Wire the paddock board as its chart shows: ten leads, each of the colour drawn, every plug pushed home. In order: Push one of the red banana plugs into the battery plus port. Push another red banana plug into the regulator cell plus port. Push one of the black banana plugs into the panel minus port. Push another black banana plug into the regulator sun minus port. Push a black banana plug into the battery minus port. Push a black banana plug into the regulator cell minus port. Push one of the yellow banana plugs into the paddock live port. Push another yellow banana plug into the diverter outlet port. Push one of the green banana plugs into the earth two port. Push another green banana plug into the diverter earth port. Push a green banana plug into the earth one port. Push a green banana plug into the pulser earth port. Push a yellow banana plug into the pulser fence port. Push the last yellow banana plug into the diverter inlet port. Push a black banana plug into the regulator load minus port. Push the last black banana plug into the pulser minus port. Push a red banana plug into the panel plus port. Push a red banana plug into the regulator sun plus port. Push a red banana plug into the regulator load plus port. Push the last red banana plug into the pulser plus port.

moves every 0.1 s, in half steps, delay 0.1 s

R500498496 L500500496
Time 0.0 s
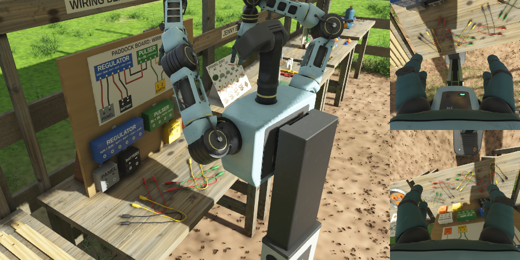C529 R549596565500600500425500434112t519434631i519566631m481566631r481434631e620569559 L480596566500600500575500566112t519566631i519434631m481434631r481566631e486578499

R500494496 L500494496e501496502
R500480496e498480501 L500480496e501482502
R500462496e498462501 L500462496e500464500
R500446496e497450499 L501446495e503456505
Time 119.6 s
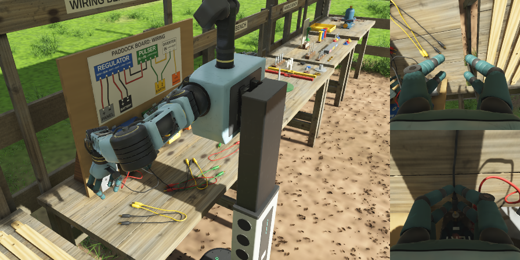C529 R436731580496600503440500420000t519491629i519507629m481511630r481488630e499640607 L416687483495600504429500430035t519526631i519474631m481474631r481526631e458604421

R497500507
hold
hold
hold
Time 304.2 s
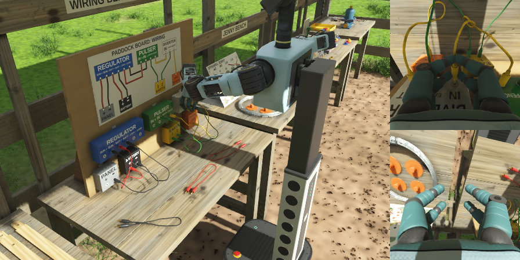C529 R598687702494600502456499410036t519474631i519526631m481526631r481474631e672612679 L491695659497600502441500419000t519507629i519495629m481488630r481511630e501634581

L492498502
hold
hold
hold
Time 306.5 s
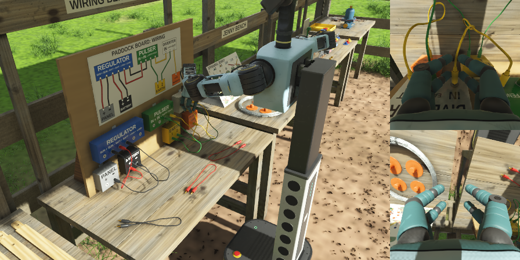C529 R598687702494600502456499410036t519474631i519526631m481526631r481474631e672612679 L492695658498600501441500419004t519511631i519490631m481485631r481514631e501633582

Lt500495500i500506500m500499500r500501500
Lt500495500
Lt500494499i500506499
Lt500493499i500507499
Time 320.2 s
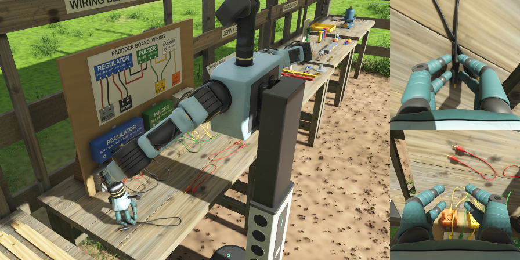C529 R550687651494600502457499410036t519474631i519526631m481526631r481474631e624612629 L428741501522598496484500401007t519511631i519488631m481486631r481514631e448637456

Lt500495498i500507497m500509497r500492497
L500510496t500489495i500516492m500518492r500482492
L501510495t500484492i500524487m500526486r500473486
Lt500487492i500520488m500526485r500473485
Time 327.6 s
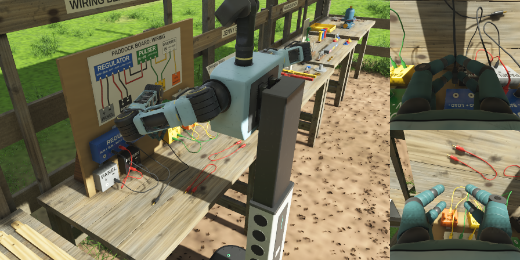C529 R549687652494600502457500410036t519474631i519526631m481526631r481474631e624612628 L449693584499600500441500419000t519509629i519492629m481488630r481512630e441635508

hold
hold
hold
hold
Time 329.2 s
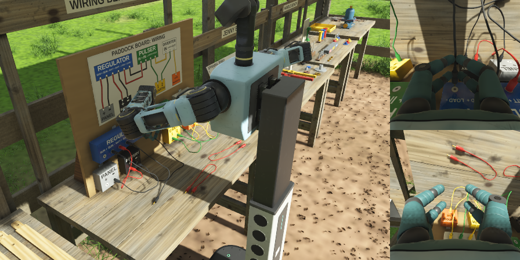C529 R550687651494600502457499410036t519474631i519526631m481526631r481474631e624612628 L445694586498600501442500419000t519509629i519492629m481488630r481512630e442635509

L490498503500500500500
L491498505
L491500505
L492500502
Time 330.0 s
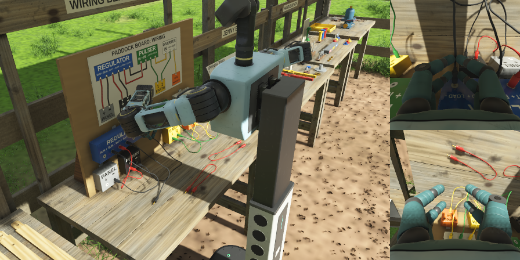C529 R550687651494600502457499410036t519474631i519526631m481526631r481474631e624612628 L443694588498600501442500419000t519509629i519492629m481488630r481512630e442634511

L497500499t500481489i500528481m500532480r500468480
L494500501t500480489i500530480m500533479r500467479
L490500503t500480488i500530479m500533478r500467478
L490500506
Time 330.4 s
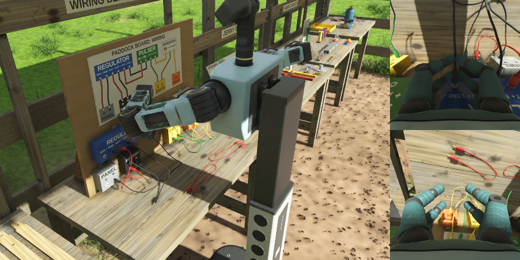C529 R550687651494600502457499410036t519474631i519526631m481526631r481474631e624612629 L442694588498600501442500419000t519508629i519493629m481489630r481511630e442634511

L488500507
L486500508
L485500506
L482500509
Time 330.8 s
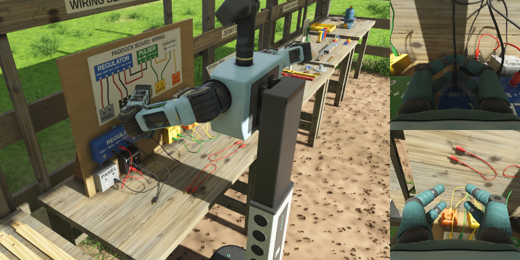C529 R550687651494600502457500410036t519474631i519526631m481526631r481474631e624612629 L441694589498600501442500419000t519508629i519493629m481489630r481511630e443634513

L481500511
L479500512
L481500511
hold
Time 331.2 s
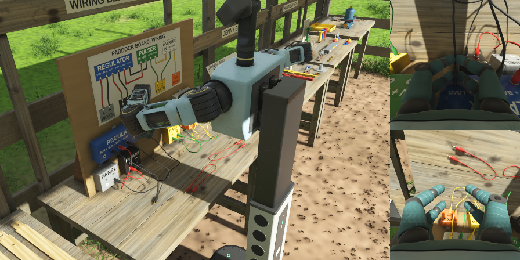C529 R550686651494600503457500410036t519474631i519526631m481526631r481474631e624612629 L440694590499600501442500419000t519508629i519493629m481489630r481511630e443634514

hold
hold
L482500509501500502500r500466478
L493500500t500483491i500526483m500529482r500470482
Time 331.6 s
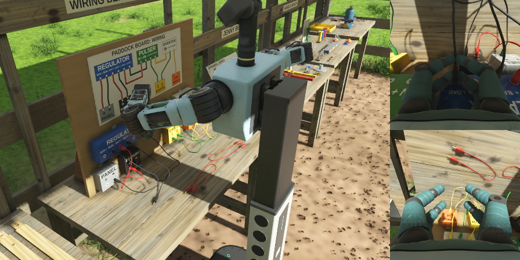C529 R550686651493600503457500410036t519474631i519526631m481526631r481474631e624612629 L440694590499600501442500419000t519508629i519493629m481489630r481512630e443634514

L502500492t500495497i500511494m500514493r500485493
L506498490500500500500t500507501i500493501m500497500r500502500
L508492490t500511502i500488502m500492501r500508501
L519478482t500511502i500486502m500492501r500509501e490488487
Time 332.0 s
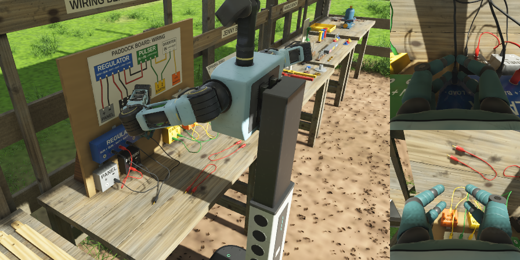C529 R549687652494600502457499410036t519474631i519526631m481526631r481474631e623612629 L440694590498600501442500419005t519512629i519491629m481486630r481513630e442634512

L537462469500496500500t500506501i500491501m500493501
L554454442500478500500i500497500m500497500r500503500
L565458417500458500500t500506500i500494500m500494500r500506500
L553478394499434498500i500494500m500494500r500506500
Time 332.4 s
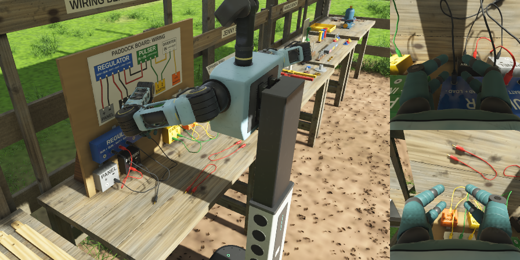C529 R550687652494600502457499410036t519474631i519526631m481526631r481474631e624612628 L447688584498600501447500415024t519520631i519480631m481479631r481521631e440633505

L535498379499418498500
L518516375498406497500
L511526377498400497500m500499500
L507536384498396497500
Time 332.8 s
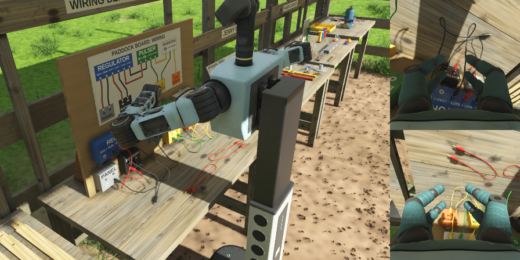C529 R549687651494600502457499410036t519474631i519526631m481526631r481474631e624612629 L453689562498600500500500400035t519526631i519474631m481474631r481526631e439636487

L505544388499394498500e515506393
L502556394499394498500e520502397
L499568401499396498500
L496588411499398498500
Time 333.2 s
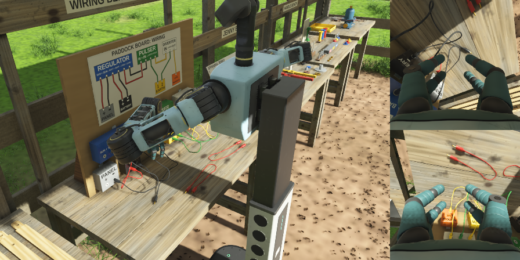C529 R550687651494600502457499410036t519474631i519526631m481526631r481474631e624612629 L454696546499600500553500415035t519526631i519474631m481474631r481526631e442637469

L493604422499402498500
L492614435500414500500
L493614446500428500500
L495600464501448502500
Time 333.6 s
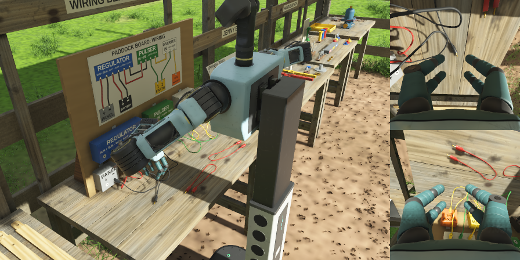C529 R549687651494600502457499410036t519474631i519526631m481526631r481474631e624612629 L452716532501600499592499461036t519526631i519474631m481474631r481526631e448640459

L498580480501468502500
L500548493
L502522496
hold
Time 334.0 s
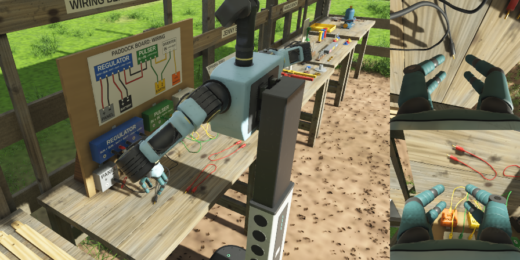C529 R549687651494600502457500410036t519474631i519526631m481526631r481474631e624612629 L452727530500600499597500474036t519526631i519474631m481474631r481526631e450643459

hold
L501500497
L501502497t500495500i500505500m500505500r500495500
L497512495500496500500
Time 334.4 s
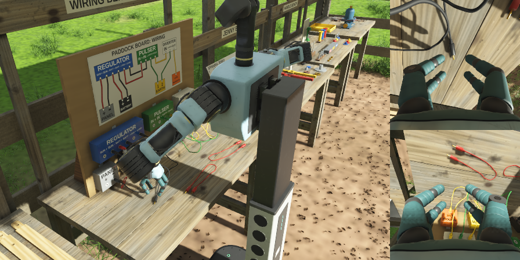C529 R549687651494600502457500410036t519474631i519526631m481526631r481474631e624612629 L452727530500600499597500474034t519525631i519475631m481475631r481526631e450644459

L495526491500490500500t500495500m500505500r500495500
L494540490500484500500t500495500i500504500m500505500r500495500
L496550489498482501500t500496500i500504500m500505500r500495500
L496552493498484501500t500499500i500502500m500501500r500498500
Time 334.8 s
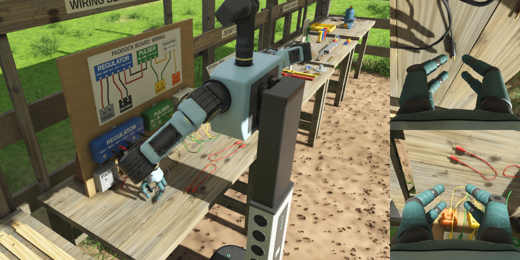C529 R549687651494600502457500410036t519474631i519526631m481526631r481474631e624612629 L451734528500600499599500483021t519518631i519481631m481482631r481519631e451646460

L499548494498488501500t500495499i500508498m500508498r500492498e505516516
L501540497t500499500i500502500m500502500r500498500
L501532497t500493498i500509497m500510497r500490497
L500522500t500501501i500499501m500498501r500502501
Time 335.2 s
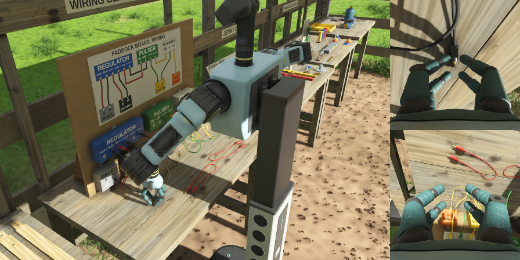C529 R549687651494600502457500410036t519474631i519526631m481526631r481474631e624612629 L451741528500600498599500487013t519515630i519485630m481486630r481514630e452648462

L501514497t500502501
L501508497i500496502
L501506497t500496501i500503501m500503501r500496501
L501508497r500495500
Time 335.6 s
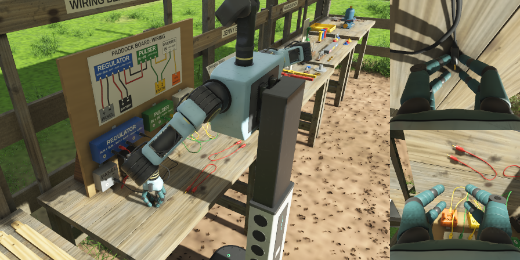C529 R550687651494600502457499410036t519474631i519526631m481526631r481474631e624612629 L451742528500600498599500487013t519514631i519485631m481484631r481515631e452649463

Lt500496500i500504500m500505500r500495500
L499512498t500496498i500506498m500505498r500495498
Lt500490495i500517493m500515493r500486493
L499514498t500483492i500526487m500523487r500477487
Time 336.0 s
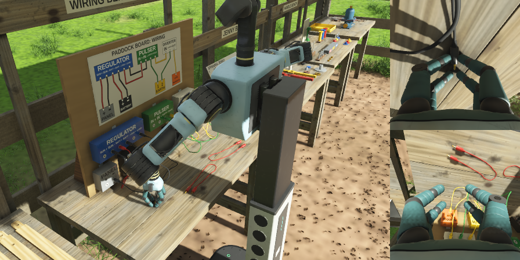C529 R550687651494600502457499410036t519474631i519526631m481526631r481474631e623612629 L451742528500600499599500487009t519512630i519487631m481492629r481507629e452649463

Lt500482491i500527485m500522487r500478487
L502512496
hold
hold
L502504496
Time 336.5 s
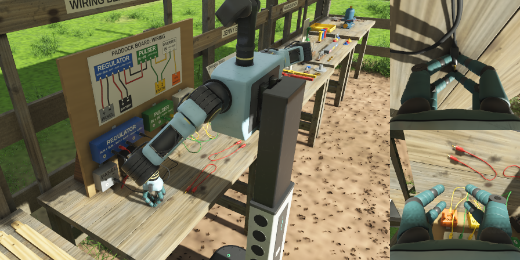C529 R550687651494600502457499410036t519474631i519526631m481526631r481474631e623612629 L451743528499600499599501487007t519511630i519487630m481495628r481505628e452649463

L504496495
L519496489497494499500
L539496479499488498500
L565496468500480500500
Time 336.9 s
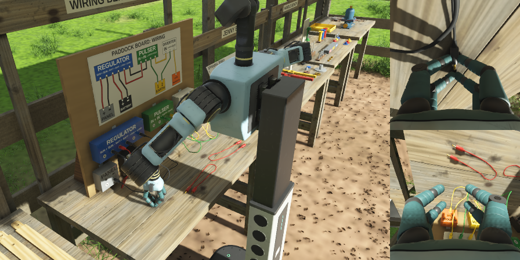C529 R549687652494600502457499410036t519474631i519526631m481526631r481474631e624612629 L453742527500600498599500490007t519511630i519487630m481495628r481505628e453649461

L583498460500474500500
L584498461500474500500
L570500465500478500500t500487494i500521490m500515491r500485491
L543500479500486500500t500496498i500507497m500505497r500495497
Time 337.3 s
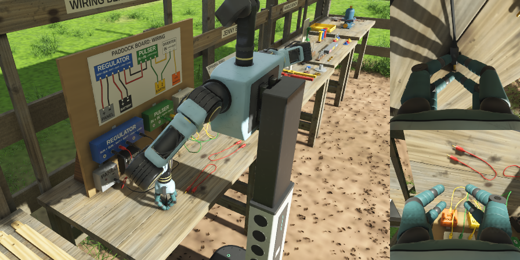C529 R550687651494600502457499410036t519474631i519526631m481526631r481474631e624612629 L467742521500600499600500504007t519511630i519487630m481495628r481505628e456649456

Lt500501500i500499500m500499500r500501500
Lt500503500i500497500m500497500r500503500
Lt500505500i500496500m500495500r500505500
Lt500507500i500493500m500491501r500510501
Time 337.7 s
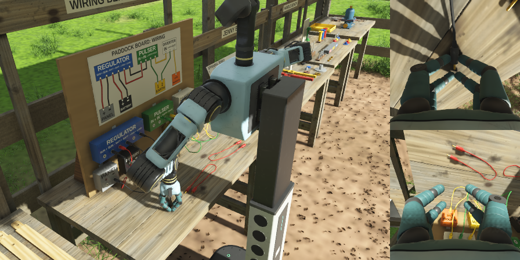C529 R549687651494600502457499410036t519474631i519526631m481526631r481474631e624612629 L469742520500600498600500507016t519515630i519483630m481490629r481509628e457649455

Lt500505501i500496500m500490502r500510502
Lt500503501m500492502r500508502
Lr500505502
Li500500501m500497501r500503501
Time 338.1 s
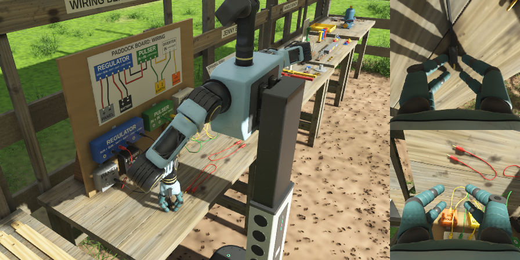C529 R549687651494600502457500410036t519474631i519526631m481526631r481474631e624612629 L469742520500600498600500507023t519520631i519480631m481481631r481519631e457649455

L502498499
L500494504
L501490513r500501500
L500490528502500499500
L499492540
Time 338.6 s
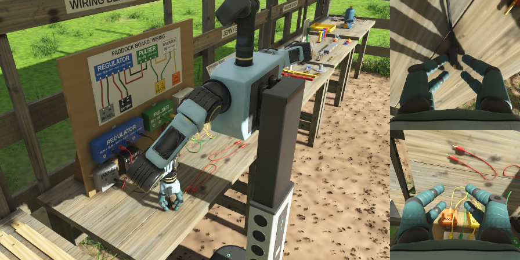C529 R549687651494600502457500410036t519474631i519526631m481526631r481474631e624612629 L469741522500600499600500507023t519520631i519480631m481481631r481520631e457650456

L497496553e491520540
L497498558503500501500
L499500545
hold
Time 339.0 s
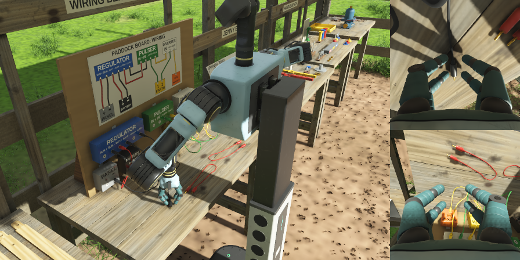C529 R549687652494600502457499410036t519474631i519526631m481526631r481474631e624612629 L468740532500600500600500507023t519520631i519480631m481481631r481520631e456654463

hold
hold
hold
L496504498500494500500t500496500i500504500m500503500r500496500
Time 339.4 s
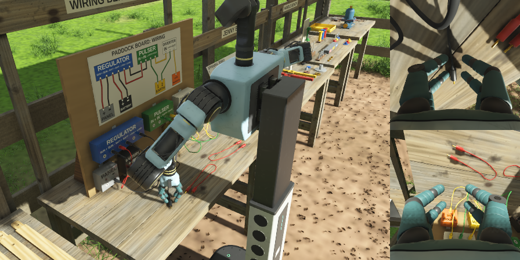C529 R550687651494600502457500410036t519474631i519526631m481526631r481474631e624612629 L468740532500600500600500507023t519520631i519480631m481481631r481520631e456654463

L492510498500490500500t500496499i500508498m500508498r500493498
L493512497500490500500t500497500i500503500m500503500r500497500
L498512497t500494498i500510496m500509497r500491497
L500508496t500501500i500500501m500499500r500501500
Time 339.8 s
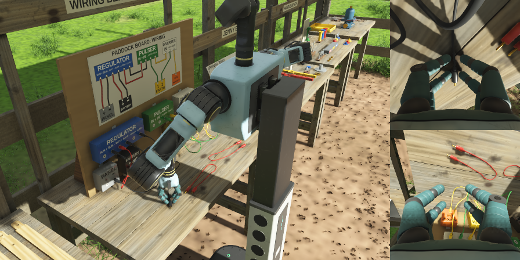C529 R549687651494600502457499410036t519474631i519526631m481526631r481474631e624612629 L467742532500600500599500512010t519514630i519488630m481487630r481514630e456655464

L501506497t500496498i500508497m500508497r500492497
L501506497t500491497i500514494m500516494r500485494
Lt500485494i500523488m500525488r500476488
L501506497t500487494i500520488m500525487r500475487
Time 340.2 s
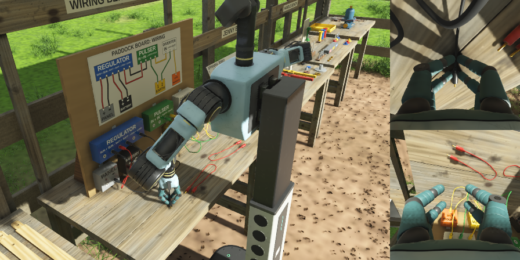C529 R550687651494600502457499410036t519474631i519526631m481526631r481474631e624612629 L467743532500600500599500512001t519510628i519493628m481489629r481513629e456655464

L501508497
hold
hold
hold
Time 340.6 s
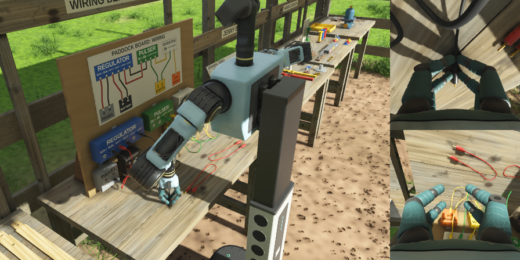C529 R550687651494600502457499410036t519474631i519526631m481526631r481474631e624612629 L467743532500600499599500512001t519510628i519493628m481489629r481512629e456655464

L519492484
L539472472502504499500
L566440474500520500500
L583414490500540500500
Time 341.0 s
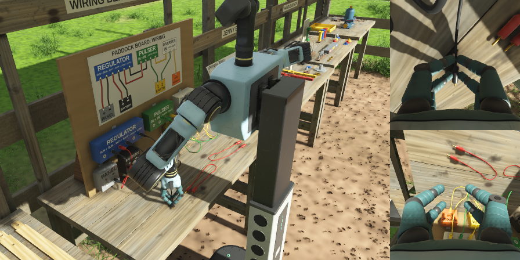C529 R549687651494600502457500410036t519474631i519526631m481526631r481474631e624612629 L474737529500600500600500506001t519510628i519493628m481489629r481512629e457653461

L583398525500562500500
L570392558500576500500e477510563
L552394583500588500500e470512595
L539400596498594501500
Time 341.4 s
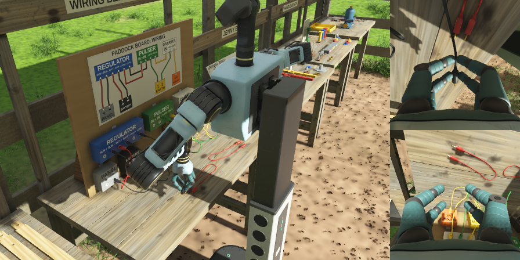C529 R550687651494600502457500410036t519474631i519526631m481526631r481474631e624612629 L485721537500600500595500469001t519510628i519493628m481489629r481512629e454654468

L530404596498598501500
L523410593498598501500
L518412589499600498500
L514416590500600500500
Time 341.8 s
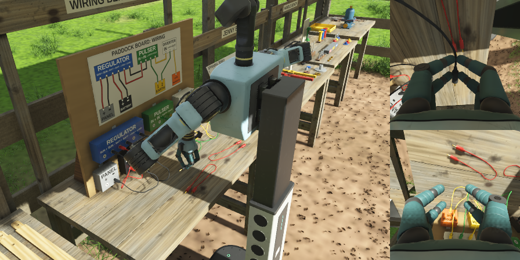C529 R550687652494600502457500410036t519474631i519526631m481526631r481474631e624612629 L489703555499600499556500417001t519510628i519493628m481489629r481512629e449654489

L506418592500600500500
L498422594500598500500
L492432600500598500500e493442602
L487444608500596500500
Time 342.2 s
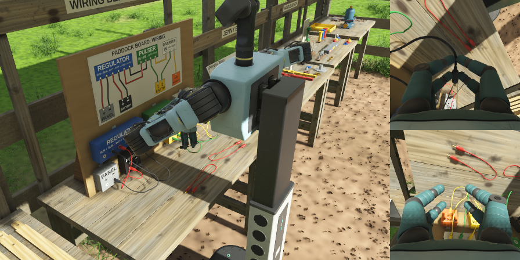C529 R549687652494600502457500410036t519474631i519526631m481526631r481474631e624612629 L489691573499600499500499400001t519510628i519493628m481489629r481512629e447646508

L483464620502592499500
L478484627502586499500
L466504634503576501500
L453518635503562501500
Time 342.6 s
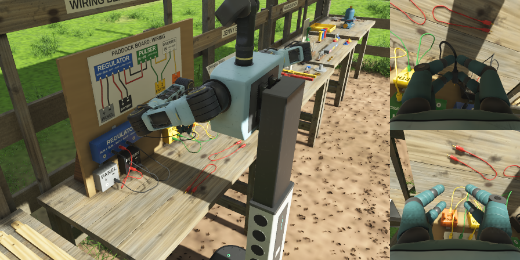C529 R550687652494600502457500410036t519474631i519526631m481526631r481474631e624612629 L484688595499600499452499412001t519510628i519493628m481489629r481512629e451638524

L435526621503540501500
L421528601
L420526573
L433522552
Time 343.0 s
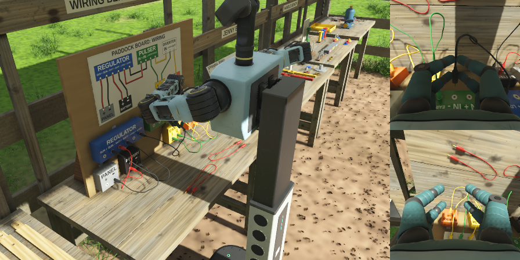C529 R550687652494600502457500410036t519474631i519526631m481526631r481474631e624612629 L473692611500600499441499419001t519510628i519493628m481489629r481512629e459633536

L456514528
hold
hold
hold
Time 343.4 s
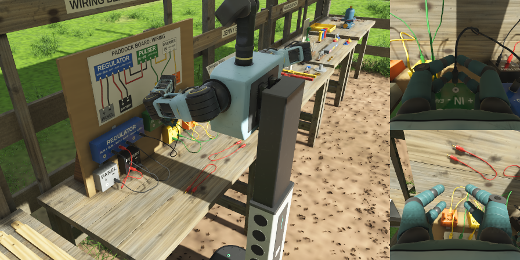C529 R550687651494600502457499410036t519474631i519526631m481526631r481474631e624612628 L467694615499600500441500419001t519510628i519493628m481489629r481512629e461632539

hold
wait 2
L496500498501498502500
L493500500504498502500
L489500502
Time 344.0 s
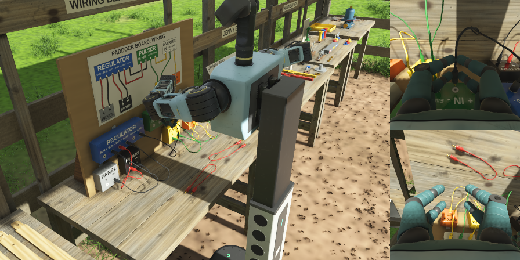C529 R550687652494600502457499410036t519474631i519526631m481526631r481474631e624612629 L467694616498600501442500419001t519510628i519493628m481489629r481512629e461633539

L489500504501498502500
L489500504
L491498505
L493498504
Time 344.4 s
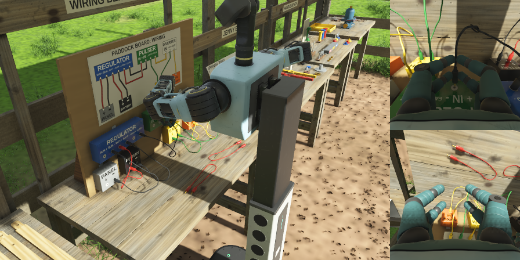C529 R549687651494600502457499410036t519474631i519526631m481526631r481474631e624612629 L465694617498600501443500418001t519510628i519493628m481489629r481512629e462632540

L492498502
L493498500
hold
hold
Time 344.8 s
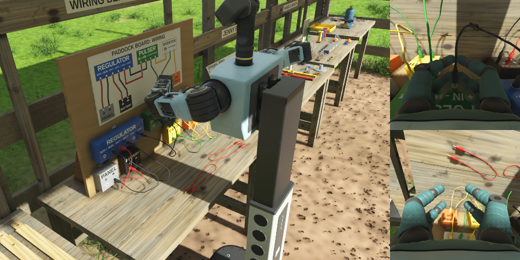C529 R550687651494600502457499410036t519474631i519526631m481526631r481474631e624612629 L464694618498600501443500418001t519510628i519493628m481489629r481512629e463632540

Li500520489
hold
Lt500486493i500522487m500526485r500473486
L496500500t500483491i500527483m500531481r500469481
L492500502t500482491i500527482m500532480r500468481
L490500506t500484492i500524485m500528483r500472483
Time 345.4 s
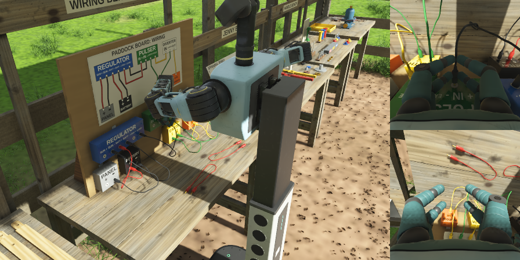C529 R550687651494600502457499410036t519474631i519526631m481526631r481474631e624612629 L463694618498600501442500418000t519510628i519493628m481489629r481512629e463631541

L488500507t500488495i500519490m500523488r500477488
L488500507t500492497i500513493m500517492r500482492
L487500505t500496499i500508497m500512496r500488496
L485500506t500500501i500502499m500506498r500494498
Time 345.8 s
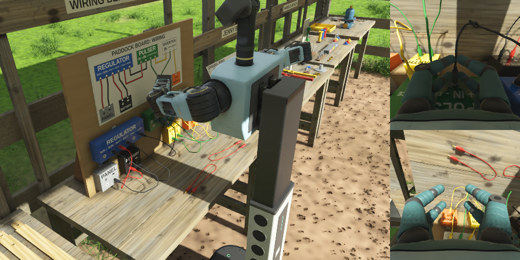C529 R550687651494600502457499410036t519474631i519526631m481526631r481474631e624612629 L462694619498600501442500418001t519510629i519493628m481489630r481512630e465631542

L482502509t500499500i500503499m500507498r500492498
L480502510r500493498
L484504508
Lt500499500i500501500
